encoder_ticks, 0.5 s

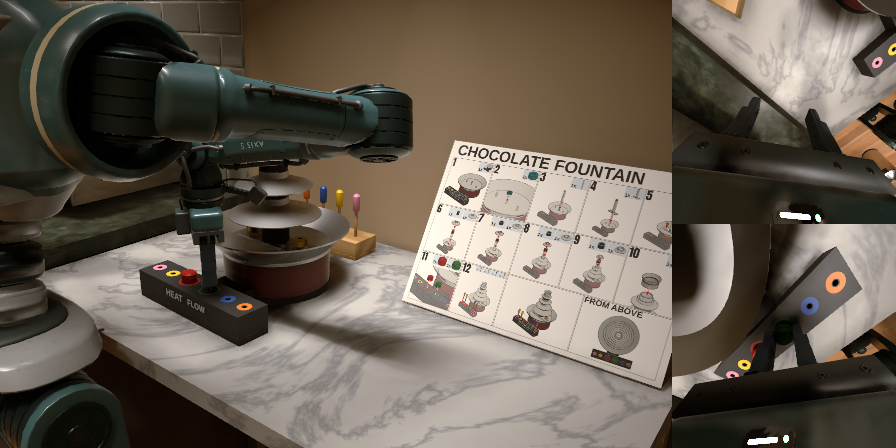R joints 80 25 -106 128 -110 80 140, 274 -58 78, 1 -1 -100, -56 -83 0, 25. L joints 121 64 -123 116 -79 75 -13, 409 280 212, 4 -8 -100, -86 -50 1, 64. Torso joints 506. Base. Camera -318 -813 487, 73 60 -32, 64 -77 1
2961,2338,839,3505,795,2962,3640,25,3424,2775,644,3366,1152,2903,1901,64,506,0,0,2048

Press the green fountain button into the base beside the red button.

2964,2334,824,3500,789,2949,3642,0,3425,2774,645,3366,1153,2904,1901,64,505,0,0,2048
